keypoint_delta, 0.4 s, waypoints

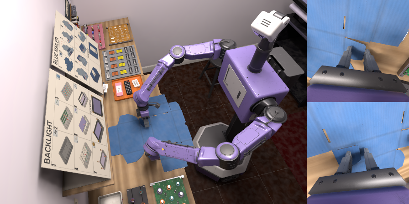R -113 1157 654, 6 95 -30, 20 -30 -93, 36. L -66 1151 442, -4 98 17, 21 18 -96, 36. Base. Camera 1184, -5 82 57, 100 6 0

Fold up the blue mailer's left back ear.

R499506501499502503501498495 L494475522492498535495486523 B500500500
